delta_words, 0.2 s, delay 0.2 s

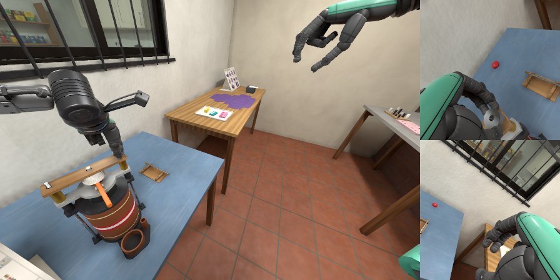R 235 22 384, -28 94 21, -75 -35 56, 30, tips 15 24 124, 24 69 126, 6 69 125, -10 40 66, -22 39 59. L -262 271 325, 1 100 3, 58 2 -81, 20, tips 14 -28 124, 24 -63 125, 6 -64 125, -10 -43 56, -22 -42 51. Base. Head -19 27. Camera 570, 2 56 83, 100 -4 0

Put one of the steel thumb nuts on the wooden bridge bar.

R away 1 tipaway 0 open 1t500500500i500501500m500500500r500500499l500500500 L away 2 cw 48 tipright 1 close 14t502478493i498512496m501509496r500501500l500500500 B500500500
